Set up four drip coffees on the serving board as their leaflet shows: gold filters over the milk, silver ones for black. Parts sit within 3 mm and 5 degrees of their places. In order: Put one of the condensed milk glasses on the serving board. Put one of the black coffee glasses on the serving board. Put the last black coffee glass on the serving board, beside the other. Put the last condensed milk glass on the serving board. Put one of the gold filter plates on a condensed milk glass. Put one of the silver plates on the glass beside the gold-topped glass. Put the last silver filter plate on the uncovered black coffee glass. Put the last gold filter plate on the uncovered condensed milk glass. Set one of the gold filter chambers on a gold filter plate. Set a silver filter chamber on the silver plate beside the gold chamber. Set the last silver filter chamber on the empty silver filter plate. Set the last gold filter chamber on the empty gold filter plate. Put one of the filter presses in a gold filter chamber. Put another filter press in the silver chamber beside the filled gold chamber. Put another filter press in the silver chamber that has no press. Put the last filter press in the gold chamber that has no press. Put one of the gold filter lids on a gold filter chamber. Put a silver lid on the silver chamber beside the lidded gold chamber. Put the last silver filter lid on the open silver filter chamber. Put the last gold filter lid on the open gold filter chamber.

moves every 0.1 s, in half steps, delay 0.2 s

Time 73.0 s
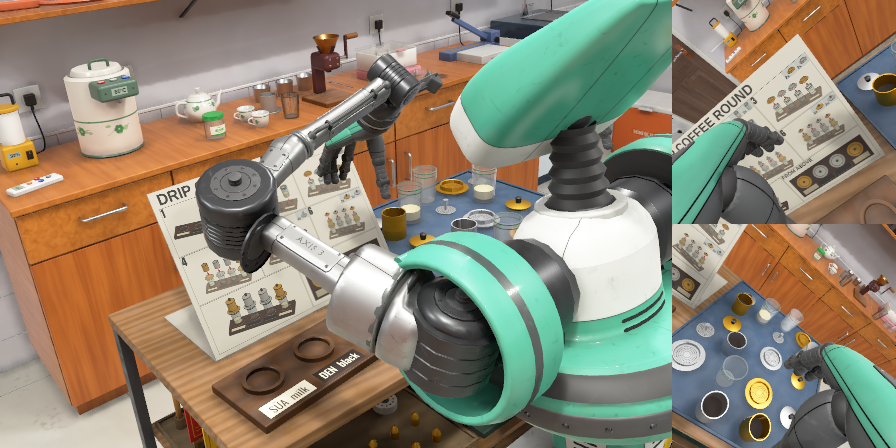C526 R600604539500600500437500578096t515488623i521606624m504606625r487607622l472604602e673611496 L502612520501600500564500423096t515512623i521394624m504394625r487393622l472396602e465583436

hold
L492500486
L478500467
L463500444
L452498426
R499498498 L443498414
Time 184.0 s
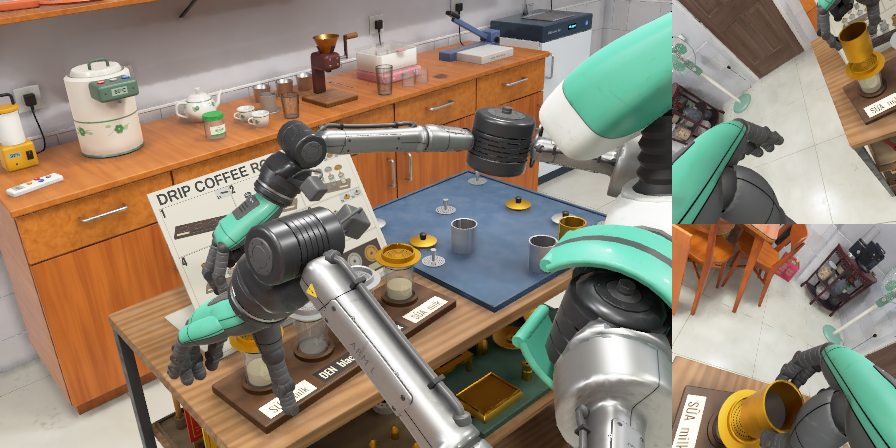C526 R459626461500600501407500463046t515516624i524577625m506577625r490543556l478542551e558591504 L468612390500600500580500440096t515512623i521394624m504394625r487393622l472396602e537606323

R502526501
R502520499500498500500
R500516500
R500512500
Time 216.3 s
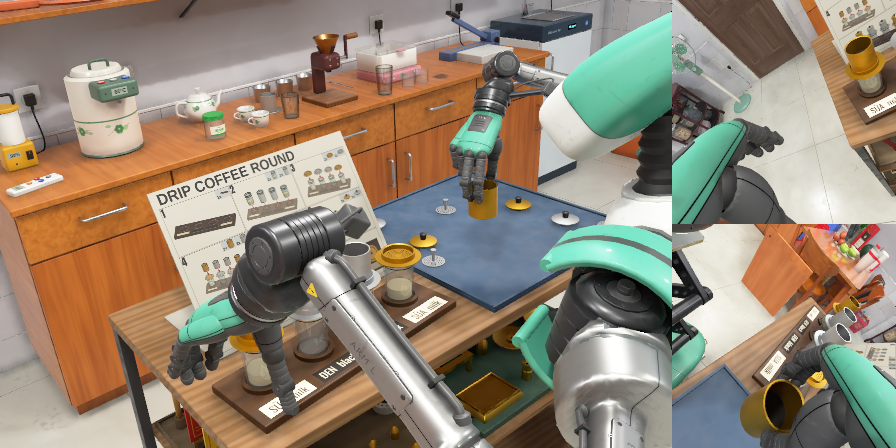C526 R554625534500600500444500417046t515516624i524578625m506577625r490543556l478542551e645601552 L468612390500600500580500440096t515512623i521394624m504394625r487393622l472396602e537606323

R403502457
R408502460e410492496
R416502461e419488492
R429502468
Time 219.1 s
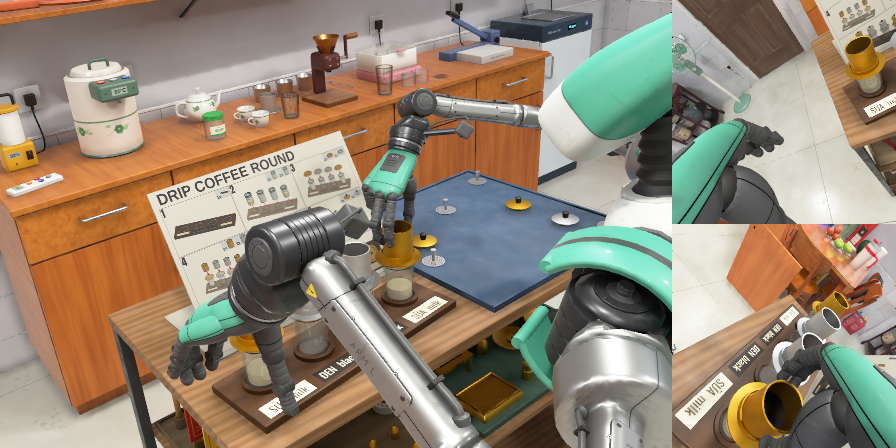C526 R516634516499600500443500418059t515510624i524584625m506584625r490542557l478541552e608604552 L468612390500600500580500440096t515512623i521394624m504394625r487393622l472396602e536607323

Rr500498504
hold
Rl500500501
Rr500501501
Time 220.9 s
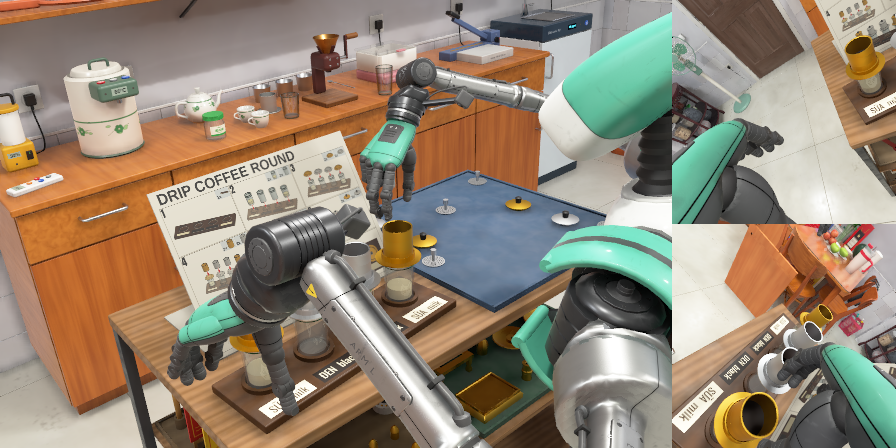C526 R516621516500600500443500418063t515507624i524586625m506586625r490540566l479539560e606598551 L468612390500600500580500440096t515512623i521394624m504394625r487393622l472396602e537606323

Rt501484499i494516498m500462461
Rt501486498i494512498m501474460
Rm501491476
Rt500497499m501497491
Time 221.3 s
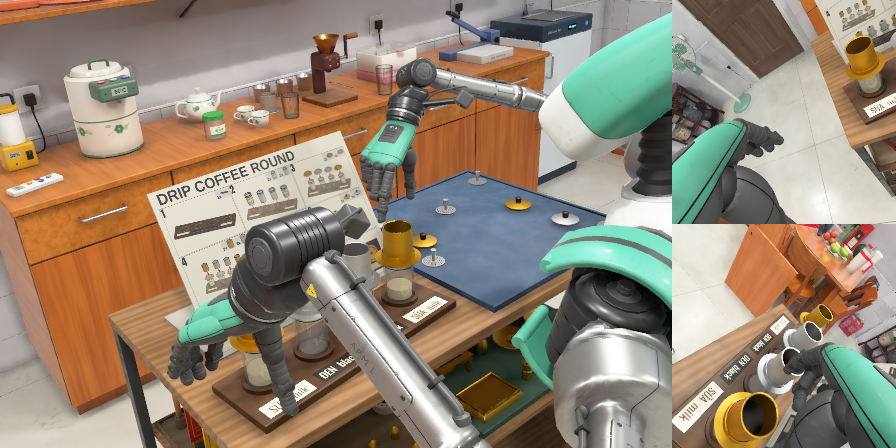C526 R516621516500600500443500418066t515493624i518602625m505548594r490540566l479539560e606598551 L468612390500600500580500440096t515512623i521394624m504394625r487393622l472396602e537606323

Rm500500495
Rm500500496
Rm500501497
hold
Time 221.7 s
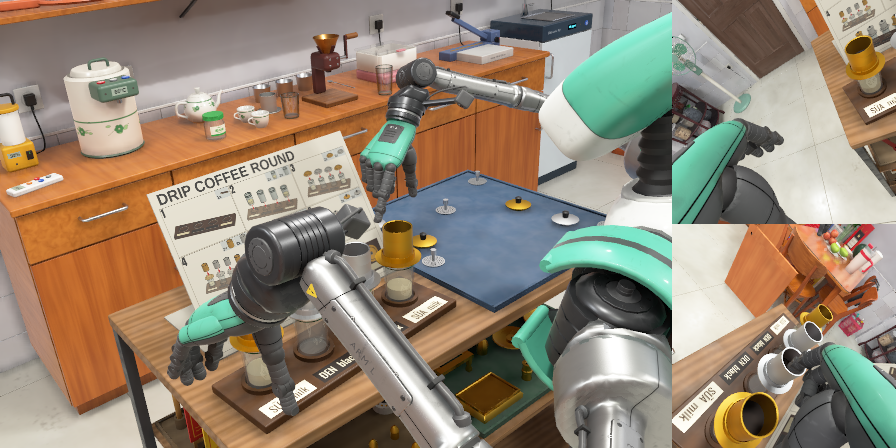C526 R516621516500600500443500418071t515488623i515605624m506543576r490540566l479539560e606598551 L468612390500600500580500440096t515512623i521394624m504394625r487393622l472396602e537606323

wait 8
R502496501t500502501i500496501
R510484514t500512502i500489502
R519470532t500517501i500485501
R533470557i500487500
R544482577t500510500i500489500
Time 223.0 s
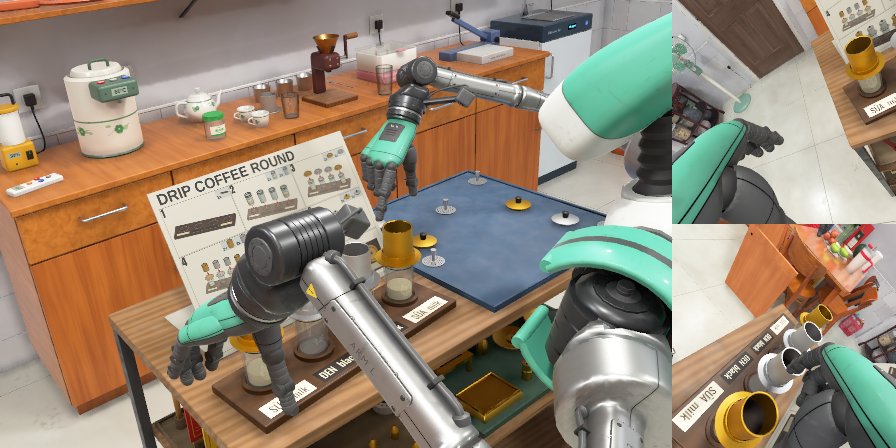C526 R517619517500600500443500418065t515492624i515600625m506544574r490540566l479539560e607598552 L468612390500600500580500440096t515512623i521394624m504394625r487393622l472396602e537606323

R553498591t499511500i499488500e553502510
R554512595t500514500i500488500
R549538586t500511500i500488500
R540566570t500509500i500488500
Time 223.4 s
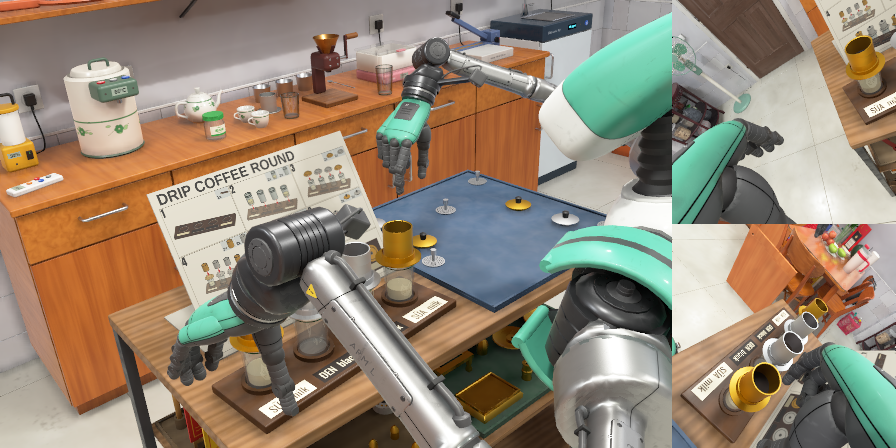C526 R526616532499600500443500418039t515509625i515582626m506544574r490540566l479539560e615597553 L468612390500600500580500440096t515512623i521394624m504394625r487393622l472396602e537606323

R529590552t500509500i500495500
R520602536t500501500i500498500
R512604521t500503499i500493499m500500499r500500499l500500499e523528500
R508596512t500501500i500497500m499500500r500501500e518522499
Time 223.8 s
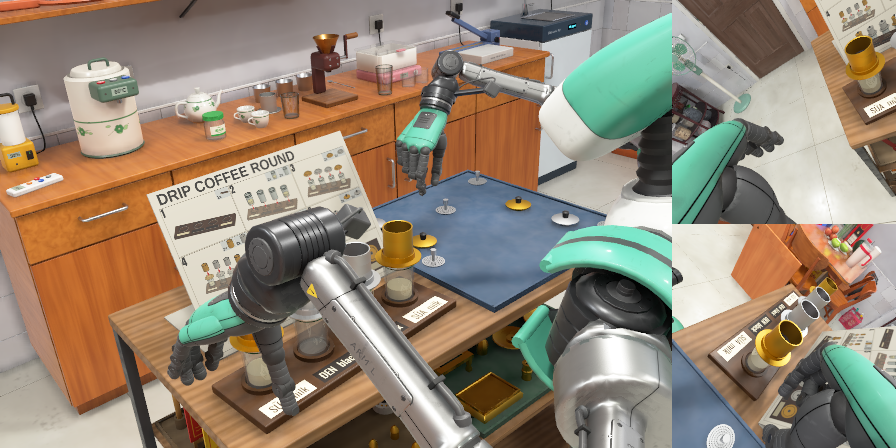C526 R534628547499600500443499418018t515523625i515568626m506544574r490540566l479539560e624603554 L468612390500600500580500440096t515512623i521394624m504394625r487393622l472396602e537606323

R504580505t500503500i500498500m499500500r500501500e512518499
R502562501t501508499i501494499m500500499r500500499l500500499
R502532501t500501500i500501500m501500500r500499500l500500501
Rt499500500l500500501
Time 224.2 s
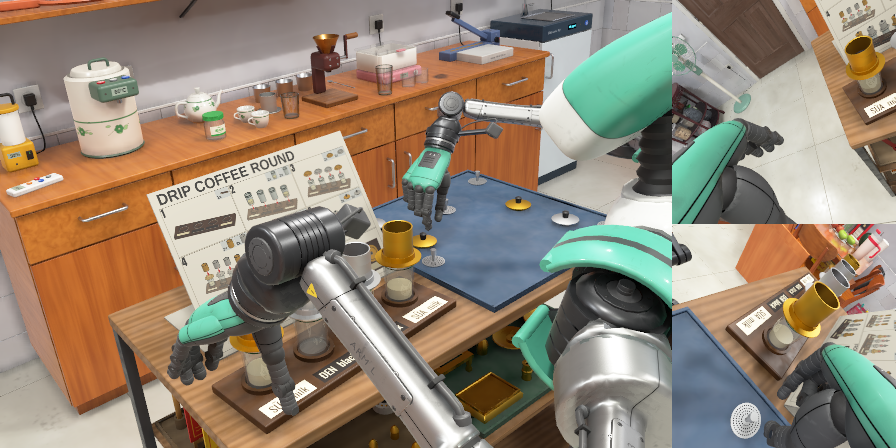C526 R536648551500600500443500418014t515525624i515565625m506544574r490541566l479539559e628608554 L468612390500600500580500440096t515512623i521394624m504394625r487393622l472396602e537606323

R500500500m500500501r500500501
hold
hold
hold
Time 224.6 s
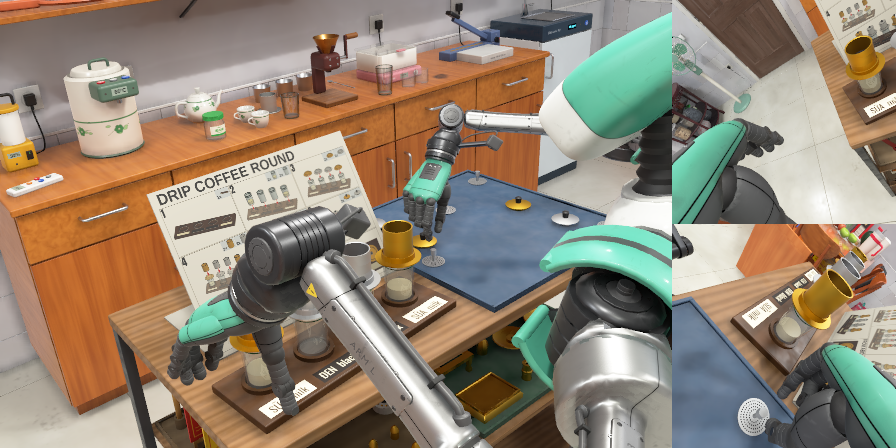C526 R536652551499600500443500418012t515527624i516566625m506544574r490540566l479539560e629609554 L468612390500600500580500440096t515512623i521394624m504394625r487393622l472396602e537606323

R500510500
R499522498
R499530498
R500530500t501502500i500498500
R500526500t501504499i500496499m500500499r500500499l500500499
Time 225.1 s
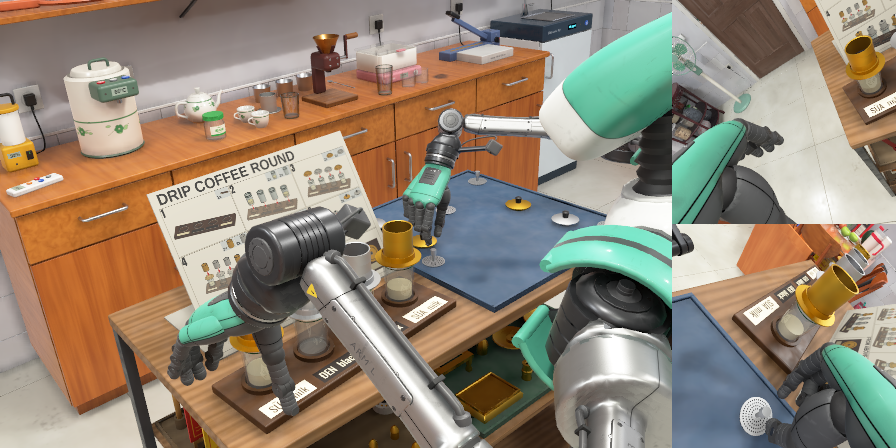C526 R536656551499600500443500418012t515527624i516566625m506544574r490540566l479539560e628610554 L468612390500600500580500440096t515512623i521394624m504394625r487393622l472396602e537606323

R500520500t500502500i499498500m499500500r499500500l501500500
R500514500t500502500i500498500m500500499r500500499l500500499
R500510500t500503499i500497499m500500497r500500498l500500498
Rt500500501i500499500m500500501r500501500l500499500
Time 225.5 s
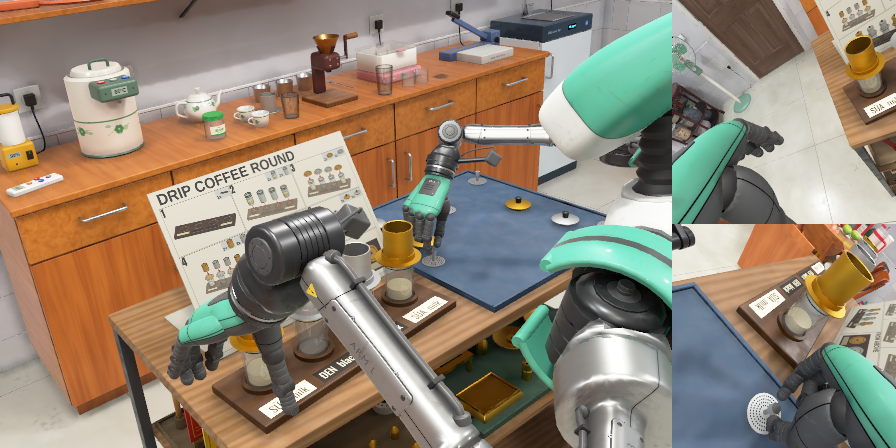C526 R536661551499600500443500418008t515530624i515563625m506544574r490540566l479539560e628612554 L468612390500600500580500440096t515512623i521394624m504394625r487393622l472396602e537606323

Rt500499501i500502501r500500501l500500501
Rt500500501i500500501m500500502
Rt500505500i500495500
Rt500506500i500494500
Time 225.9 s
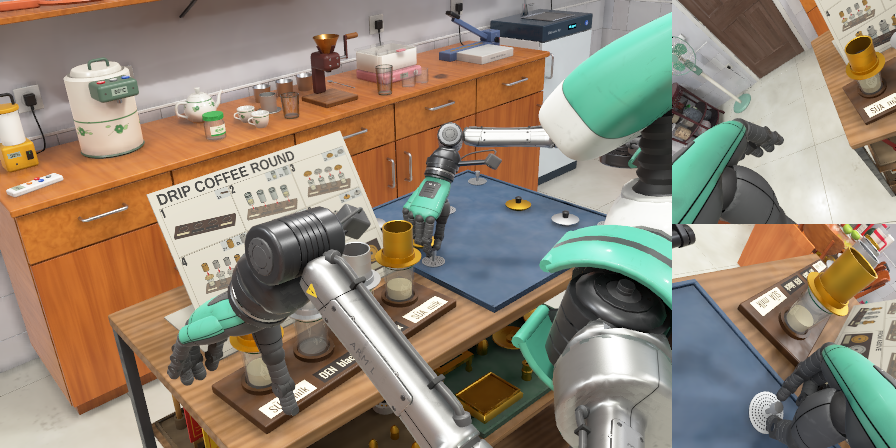C526 R536662551499600500443500418008t515530625i516563626m506543574r490540566l478539559e628613554 L468612390500600500580500440096t515512623i521394624m504394625r487393622l472396602e537606323

Rt500506500i501494500
R500500500t500501499i500498499
Rt500505498i501494498m500500498r500500499l501500499
Rm500500497r500500497l501500497
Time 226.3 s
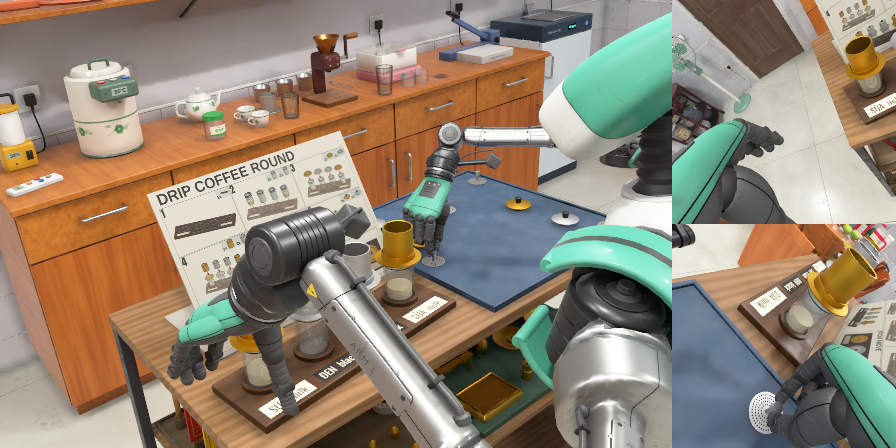C526 R536662551499600500443500418001t515535625i516559626m506543574r490540566l478539560e628613554 L468612390500600500580500440096t515512623i521394624m504394625r487393622l472396602e537606323

Rt501506498m500500497
Rm500500497r500500497l500500497
Rm500500497r500501497
Rm500500497l500501498
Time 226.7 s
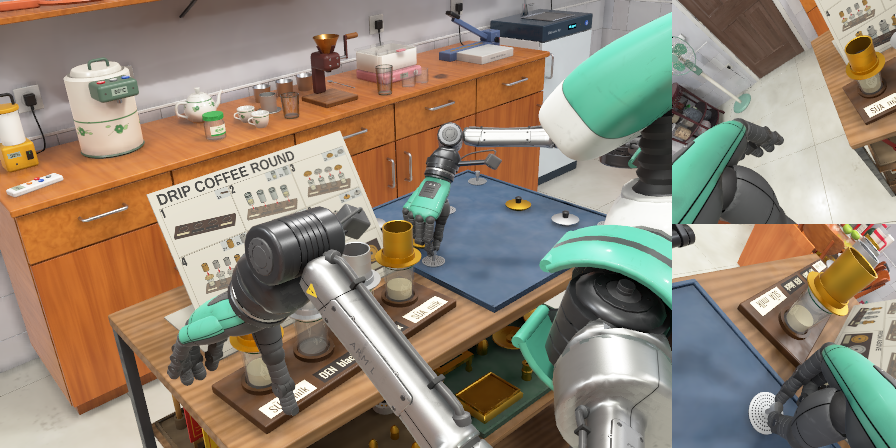C526 R536662551499600500443500418001t515535624i516558626m506544571r490540563l479539557e628613554 L468612390500600500580500440096t515512623i521394624m504394625r487393622l472396602e537606323

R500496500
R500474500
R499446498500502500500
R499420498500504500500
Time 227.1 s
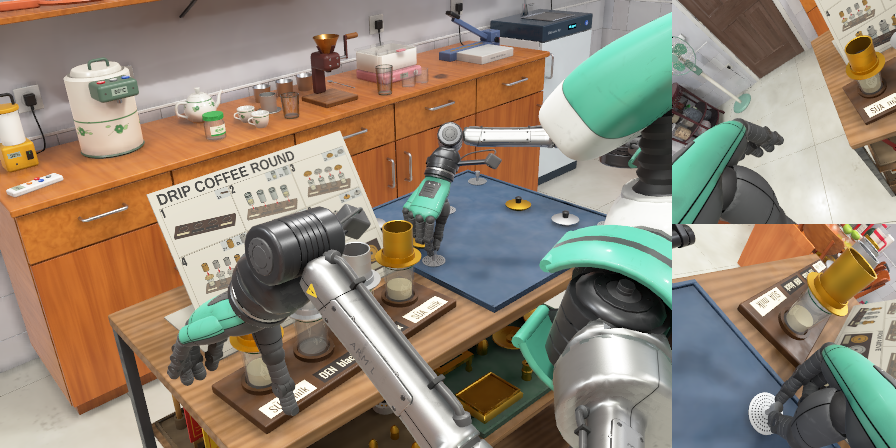C526 R536661551499600500443500418001t515535624i516558626m506544568r490541561l479540555e628613554 L468612390500600500580500440096t515512623i521394624m504394625r487393622l472396602e537606323

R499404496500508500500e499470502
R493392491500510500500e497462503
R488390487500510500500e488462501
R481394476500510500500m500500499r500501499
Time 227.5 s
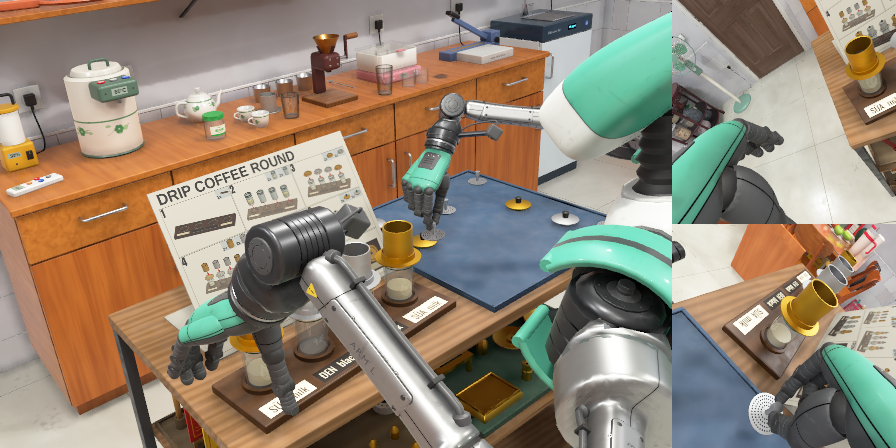C526 R536644550499600500440500420001t515535624i516558626m506544568r490541561l479540555e628608554 L468611390500600500580500440096t515512623i521394624m504394625r487393622l472396602e537606323

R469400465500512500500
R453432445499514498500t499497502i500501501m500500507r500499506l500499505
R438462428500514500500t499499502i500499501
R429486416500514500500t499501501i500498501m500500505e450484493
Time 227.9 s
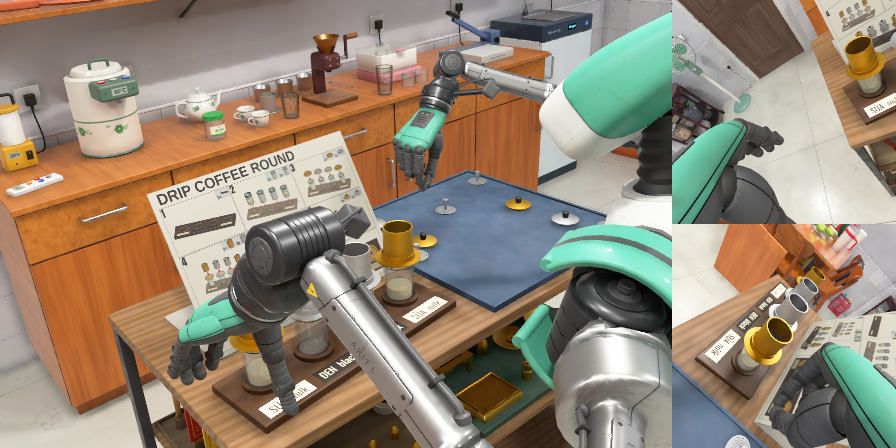C526 R531623544499600500434500425000t516539623i517553625m506544568r490542560l479540555e624601554 L468612390500600500580500440096t515512623i521394624m504394625r487393622l472396602e537606323

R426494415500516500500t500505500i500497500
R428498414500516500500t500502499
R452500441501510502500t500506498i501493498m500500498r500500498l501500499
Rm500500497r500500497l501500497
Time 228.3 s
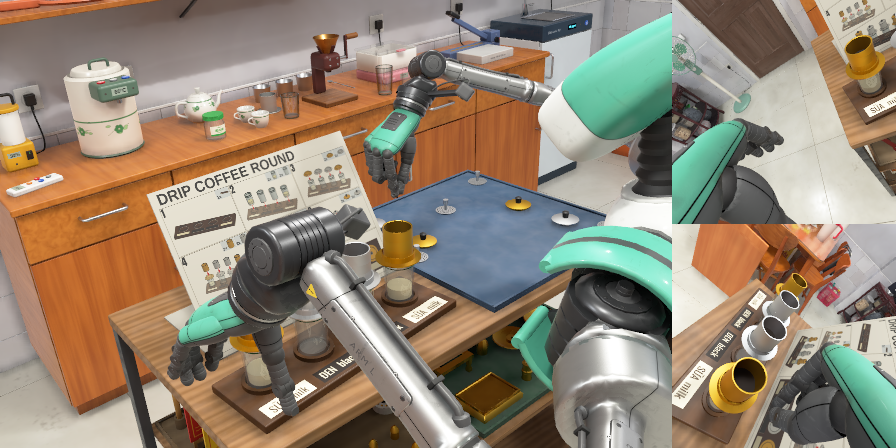C526 R516619527501600500426501433000t515540625i516553626m506544574r490540566l478539560e613597553 L468612390500600500580500440096t515512623i521394624m504394625r487393622l472396602e536607323

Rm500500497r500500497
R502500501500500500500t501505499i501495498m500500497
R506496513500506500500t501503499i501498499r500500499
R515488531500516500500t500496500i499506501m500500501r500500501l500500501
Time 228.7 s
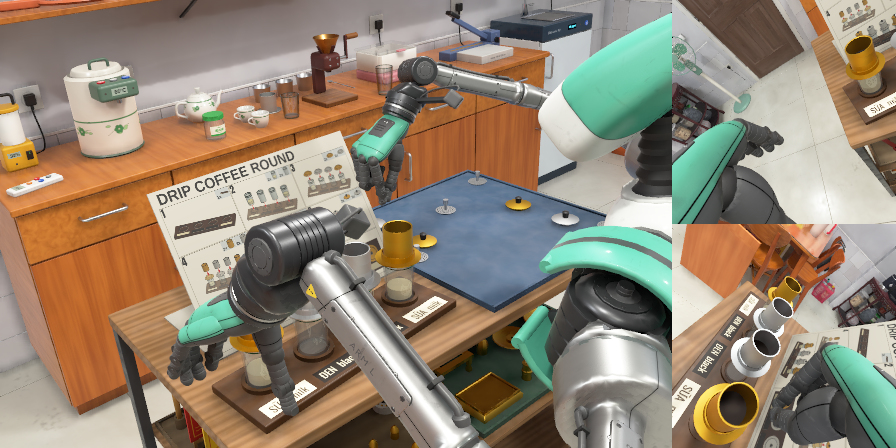C526 R512619522500600501424500435000t515540624i517551625m506544571r490540563l479539557e607597552 L468612390500600500580500440096t515512623i521394624m504394625r487393622l472396602e536607323

R524486549500526500500t500490500i498517502m500500504r500500502l500500502
R529492558500534500500t500489500i498517501m500500504
R527496559500538500500i498515500r500500502l500500502
R525498553500538500500t500497500i499506498
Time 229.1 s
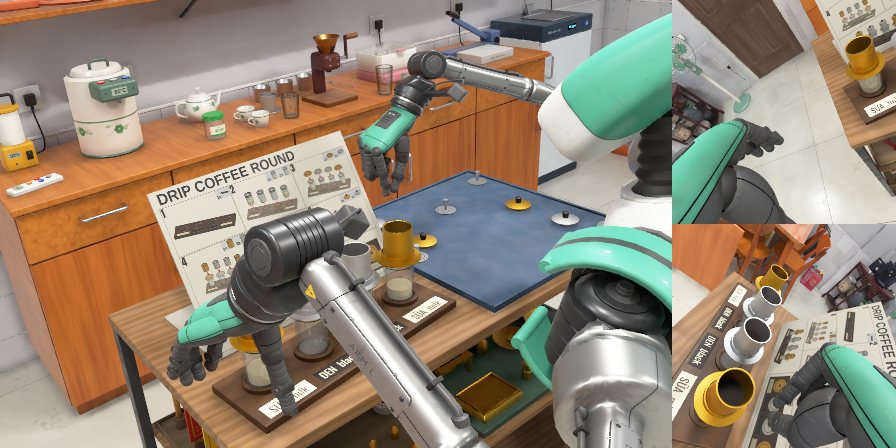C526 R515618529500600501416501446003t515533624i516557627m506544573r490540564l479539558e612596553 L468612390500600500580500440096t515512623i521394624m504394625r487393622l472396602e536607323

R522500548500538500500i500502499
R521506546500538500500e542496503
R520510542500538500500e540496501
R520516540500538500500e535500500
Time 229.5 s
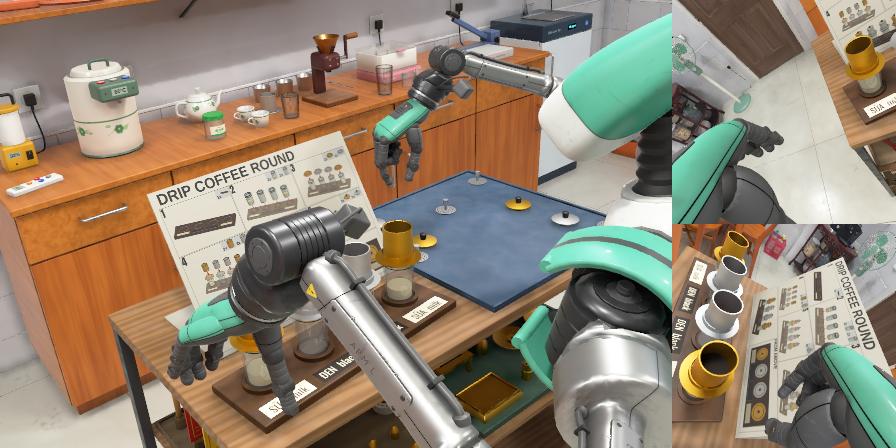C526 R520618540500600500404500472012t515528625i515566626m506544574r490540566l479539560e621597554 L468612390500600500580500440096t515512623i521394624m504394625r487393622l472396602e536607323

R516524535500538500500
R515532531500538500500
R512536528500538500500
R511538524502538499500
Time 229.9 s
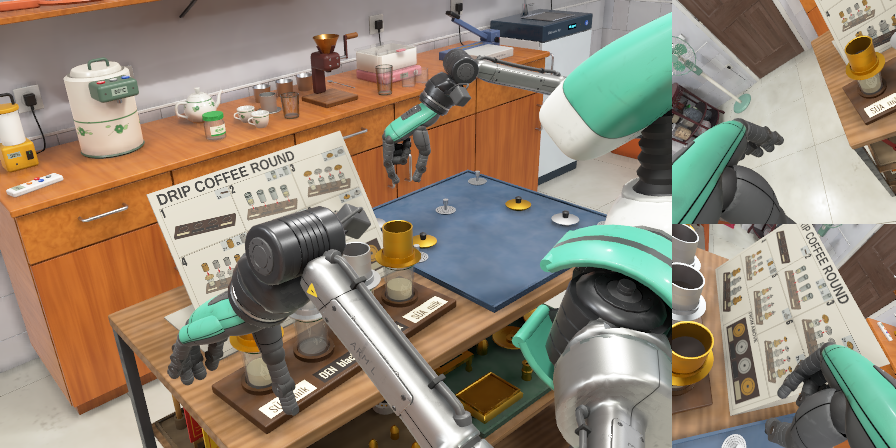C526 R524622548500600500400500499012t515528625i515566626m506544574r490540566l479539560e629597554 L468612390500600500580500440096t515512623i521394624m504394625r487393622l472396602e537606323

R509542518502538499500
R508544514501538502500
R506548513500538500500
R505552511500538500500
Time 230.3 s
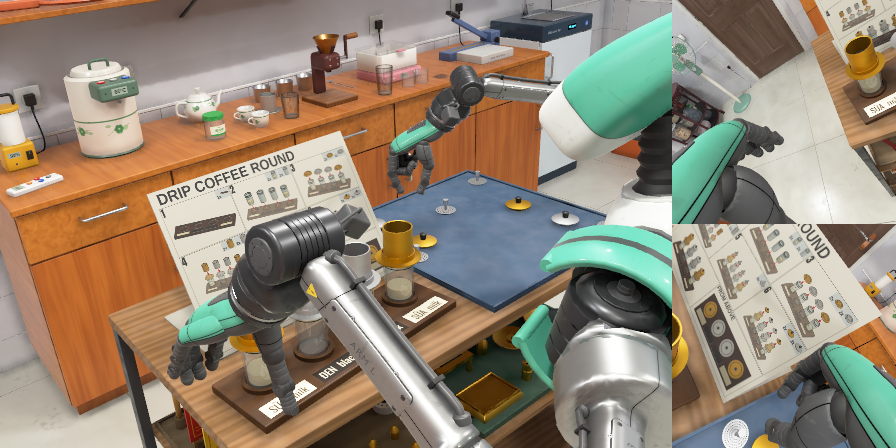C526 R526630553500600500404500527012t515528625i515566626m506544574r490540566l479539560e633599554 L468612390500600500580500440096t515512623i521394624m504394625r487393622l472396602e537606323

R504558507500538500500
R504562507500538500500e496506501
R503562503502534499500e488508501
R501556502502528499500
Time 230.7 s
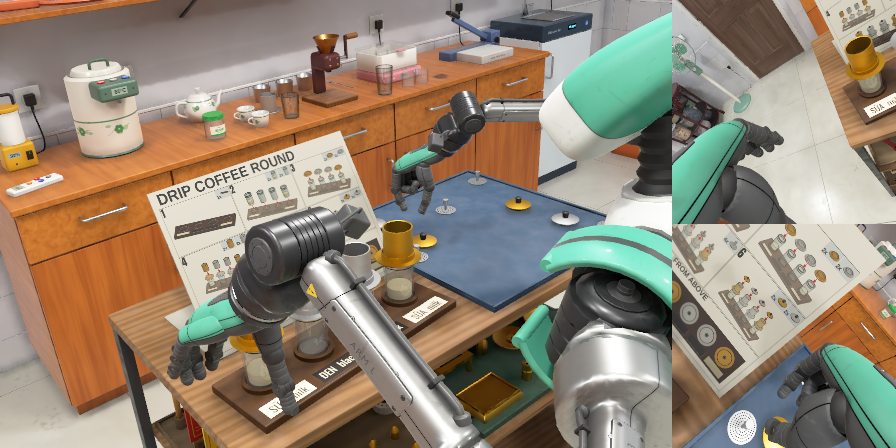C526 R527642555500600500415500553012t515528625i515566626m506544574r490540566l479539560e633601554 L468612390500600500580500440096t515512623i521394624m504394625r487393622l472396602e537606323

R500542500500518500500
R500518500
R500504500500502500500
hold
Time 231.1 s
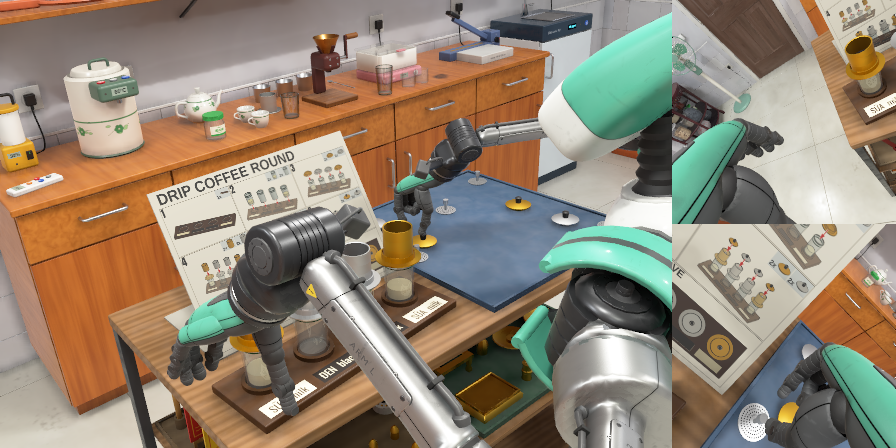C526 R527652556500600500426500567012t515528625i515566626m506544574r490540566l479539560e631603554 L468612390500600500580500440096t515512623i521394624m504394625r487393622l472396602e536607323

hold
R504508501
R507520502
R509530502
R506532500t500501500i500499500
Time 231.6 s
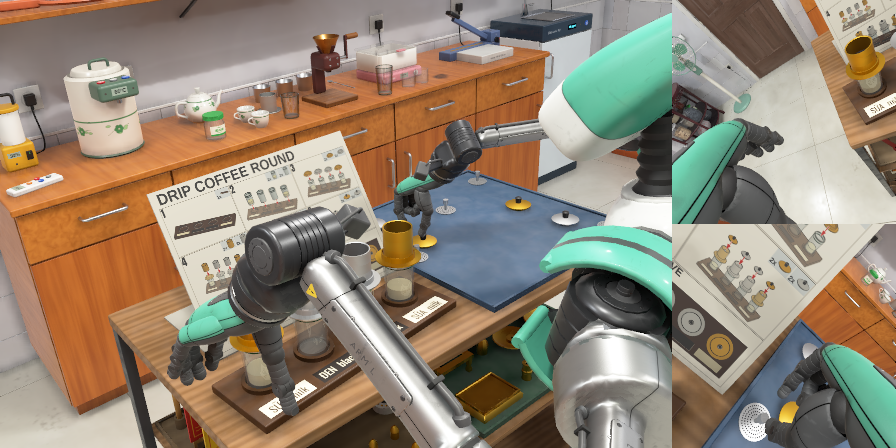C526 R527653556500600500426500567012t515528625i515566626m506544574r490540566l479539560e631604554 L468612390500600500580500440096t515512623i521394624m504394625r487393622l472396602e536606323

R504528501t500504499i500496499
R502522501t500506499i500494499m500500497r500501498l500500498
R501516502t500502499i500498499m499500500r499500500l501500500
R500512500t500503499i500497499m500500498r500500498l500500498
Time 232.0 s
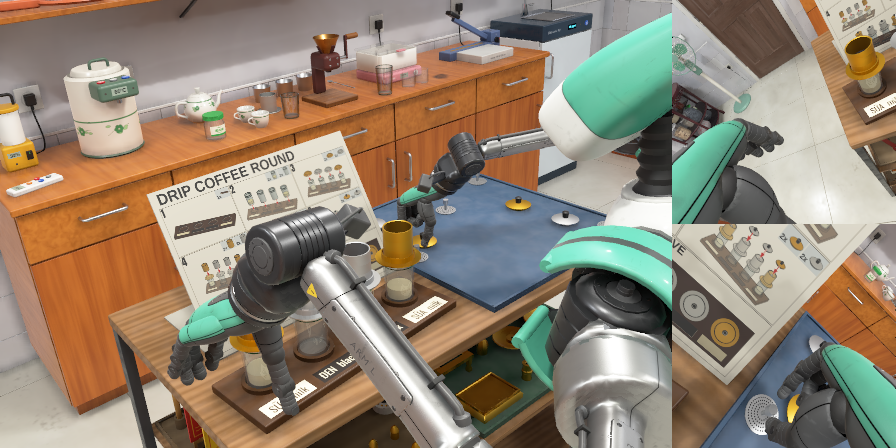C526 R529659556500600500426500567010t515529624i515565625m506544574r490540566l479539560e632606554 L468612390500600500580500440096t515512623i521394624m504394625r487393622l472396602e536607323

Rt500498501i500502501m500500502r500500501l500500501
R500502500
R500500500
Rt500505500i500495500
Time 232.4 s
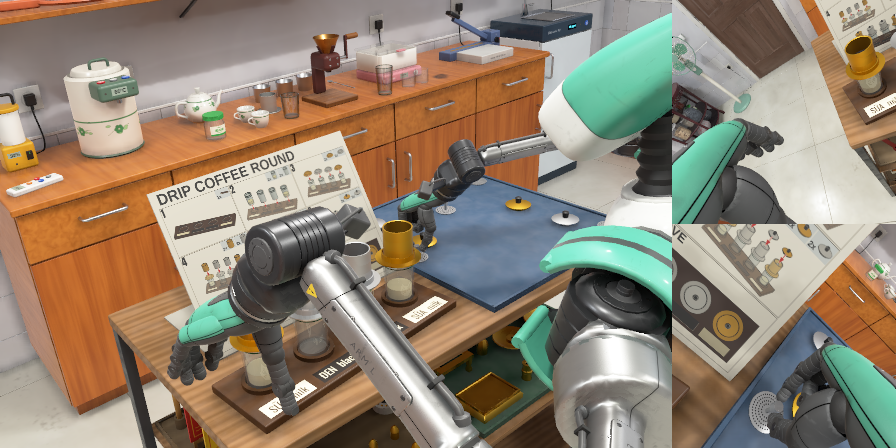C526 R529662556500600500426500567005t515532623i516561625m506544573r490540564l479539558e632607554 L468612390500600500580500440096t515512623i521394624m504394625r487393622l472396602e536607323

Rt500506500
Rt500506500i500494500
Rt500505500
Rt501503499i501495499m500500499
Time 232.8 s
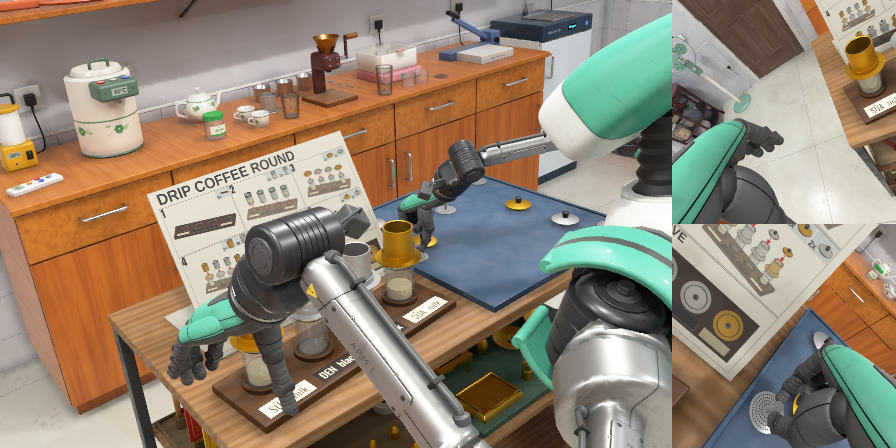C526 R529662556500600500426500567002t515534625i516560626m506544574r490540566l479539559e632607554 L468612390500600500580500440096t515512623i521394624m504394625r487393622l472396602e536607323

Rt501505498i501494498m500500497r500500497l500500498
Rt501507498i502491498
Rt500508498i501493498m500500497r500500497l501500497
Rm500500497r500500497
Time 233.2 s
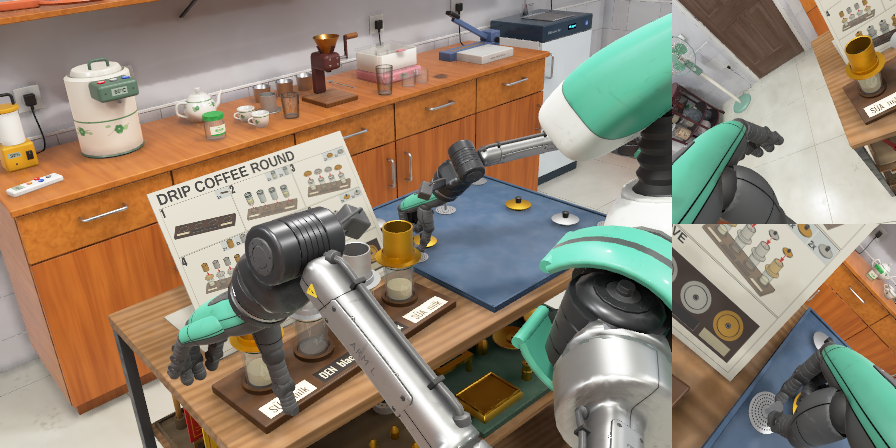C526 R529662556500600500426500567001t515535625i516558626m506544572r490540564l478539558e632607554 L468612390500600500580500440096t515512623i521394624m504394625r487393622l472396602e536607323

Rm500500497l501501498
hold
R500484500i501493498m500500498r500501499l500501498
R499462498500498500500
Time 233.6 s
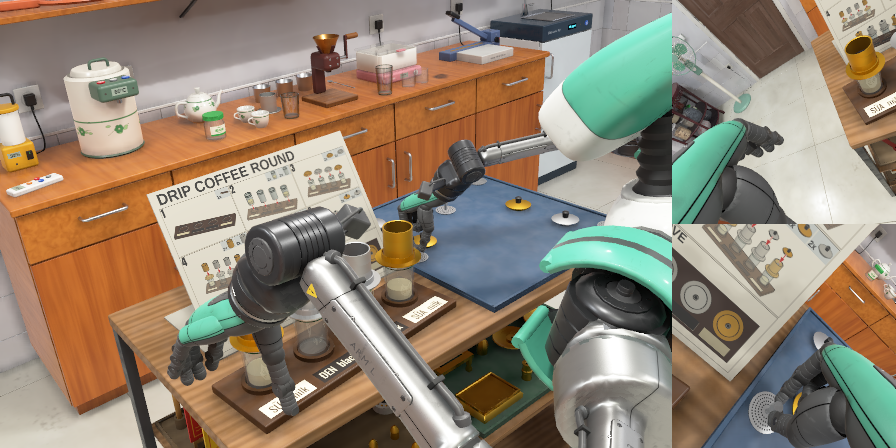C526 R529662556500600500426500567001t515535625i516558626m506544569r490540561l479540556e632607554 L468612390500600500580500440096t515512623i521394624m504394625r487393622l472396602e536607323

R497434497500494500500
R496416493500492500500e500470500
R489404484500488500500
R482400474500484500500
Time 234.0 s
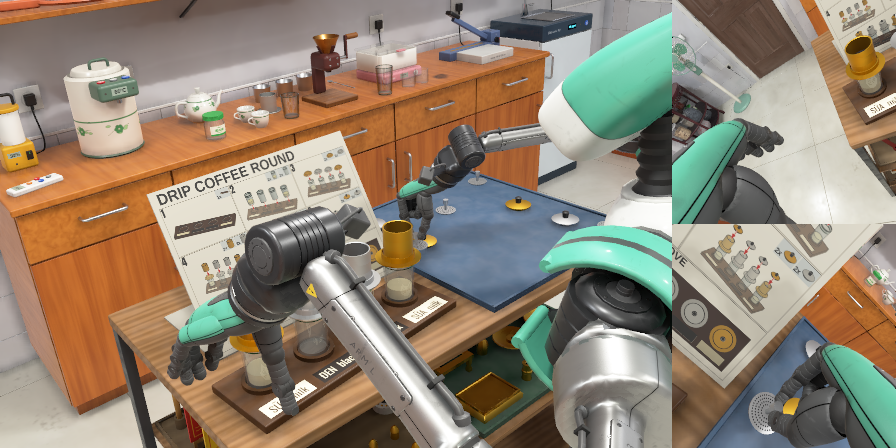C526 R528653556500600500424500565000t515535625i516558626m506544567r490541560l479541554e633605554 L468612390500600500580500440096t515512623i521394624m504394625r487393622l472396602e536607323

R473406462500482500500
R463414450500480500500
R454428438499478498500e445468497
R446440428500478500500e436470493
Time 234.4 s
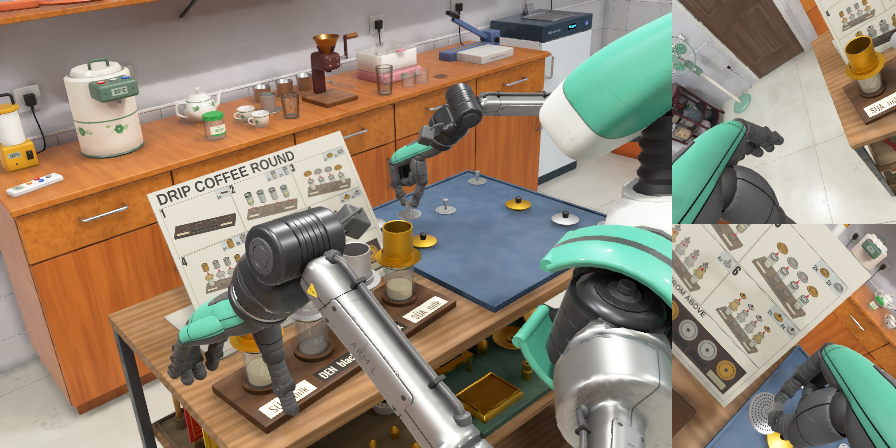C526 R524633549500600500417500556000t515536625i516558626m506544567r490541560l479541554e629599554 L468612390500600500580500440096t515512623i521394624m504394625r487393622l472396602e537606323

R442456421500478500500e433474490
R441470415500476500500
R438482413500474500500
R436490414501474502500
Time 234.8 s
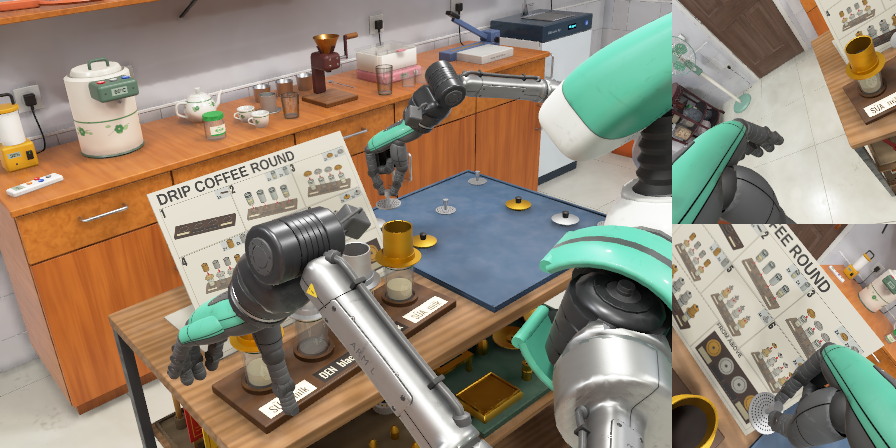C526 R513621534500600500409500542000t515536625i516558626m506544567r490541560l479541554e616593553 L468612390500600500580500440096t515512623i521394624m504394625r487393622l472396602e537606323

R436496414501474502500
R438498412500474500500e427492469
R438500412500476500500e430488464
R436498412499476502500e430492459
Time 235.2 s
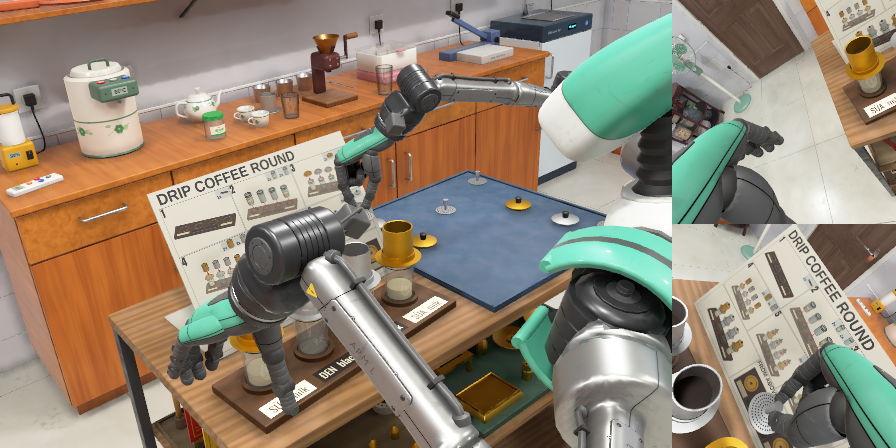C526 R499620516500600501403500523000t515536625i516558626m506544567r490541560l479541554e600591548 L468612390500600500580500440096t515512623i521394624m504394625r487393622l472396602e536607323

R436498414499476502500e431496455
R438498413501476502500
R438500413501478502500
R436498412501478502500
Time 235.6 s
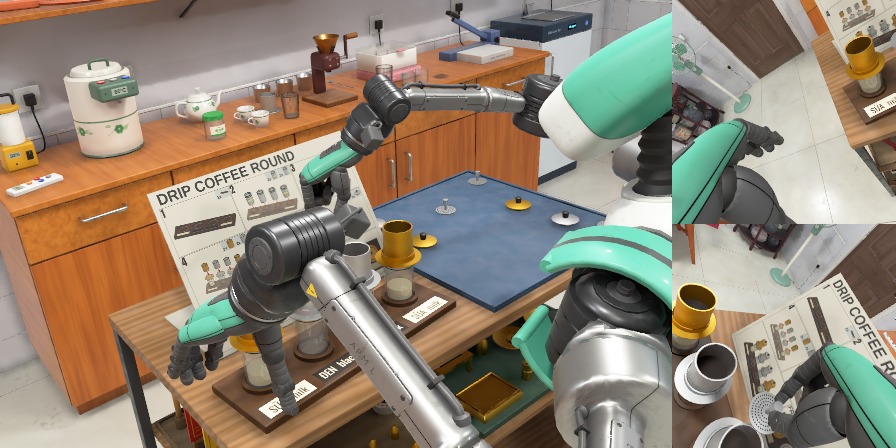C526 R486619497501600501400500506000t515536625i516558626m506544567r490541560l479541554e585589540 L468612390500600500580500440096t515512623i521394624m504394625r487393622l472396602e536606323

R436498412501480502500
R436498412501482502500e440496421
R441498417499484502500e448484419
R445498424499486502500e458476418
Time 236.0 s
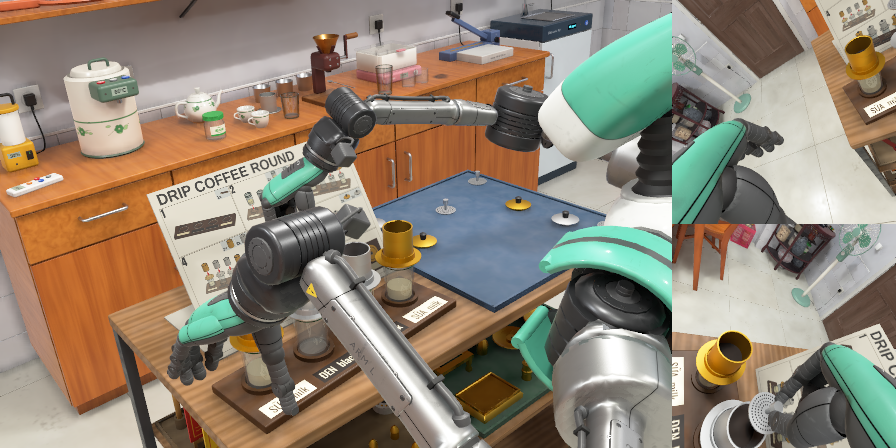C526 R472619479501600501400501490000t515536625i516558626m506544567r490541560l479541554e570589526 L468612390500600500580500440096t515512623i521394624m504394625r487393622l472396602e536607323

R454498438499490502500e471478427
R463498450501494502500e475486432
R477496469501496502500t502507498
R490498488
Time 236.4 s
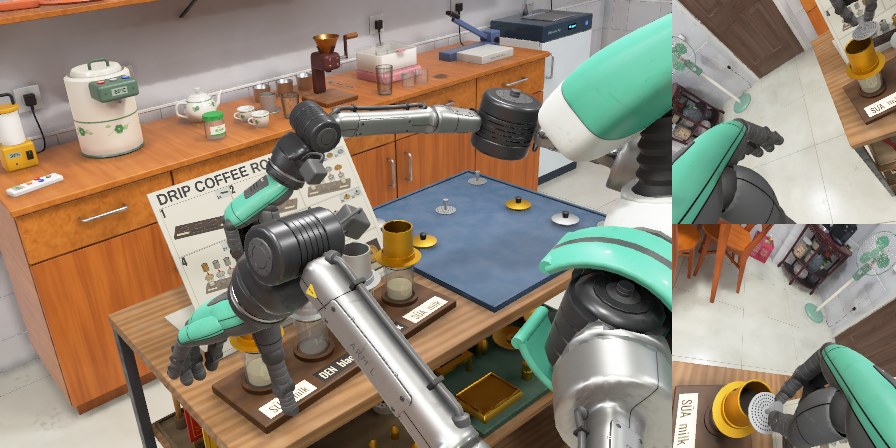C526 R462620464501600500402501481000t515536625i516558626m506544567r490541560l479541554e561586509 L468612390500600500580500440096t515512623i521394624m504394625r487393622l472396602e536607323

hold
hold
hold
hold
